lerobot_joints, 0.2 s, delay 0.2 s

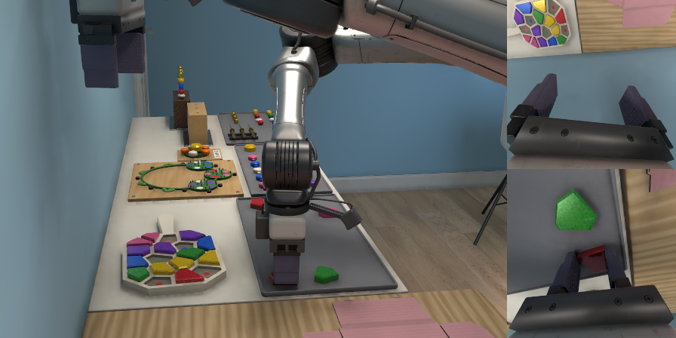R joints 88 20 -117 110 -102 65 -93, 414 -42 873, 0 0 -100, -12 99 0, 39. L joints 111 21 -98 70 108 -97 48, 614 120 1211, 0 0 -100, 0 100 0, 94. Torso joints 436. Base. Camera 333 907 1345, 13 -94 -31, -99 -14 0
{"right_j1.pos": 88.3, "right_j2.pos": 19.9, "right_j3.pos": -116.7, "right_j4.pos": 110.3, "right_j5.pos": -101.8, "right_j6.pos": 65.4, "right_j7.pos": -93.5, "right_grip.pos": 42, "left_j1.pos": 110.8, "left_j2.pos": 21.3, "left_j3.pos": -97.9, "left_j4.pos": 70.0, "left_j5.pos": 108.3, "left_j6.pos": -96.5, "left_j7.pos": 48.4, "left_grip.pos": 100, "t1.pos": 435.7, "forward.pos": 0.0, "left.pos": 0.0, "turn_left.pos": 0.0}

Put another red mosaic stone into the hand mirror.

{"right_j1.pos": 90.0, "right_j2.pos": 20.5, "right_j3.pos": -114.8, "right_j4.pos": 109.5, "right_j5.pos": -98.7, "right_j6.pos": 66.9, "right_j7.pos": -91.6, "right_grip.pos": 33, "left_j1.pos": 110.8, "left_j2.pos": 21.3, "left_j3.pos": -97.9, "left_j4.pos": 69.9, "left_j5.pos": 108.2, "left_j6.pos": -96.5, "left_j7.pos": 48.3, "left_grip.pos": 100, "t1.pos": 435.7, "forward.pos": 0.0, "left.pos": -0.2, "turn_left.pos": 0.0}
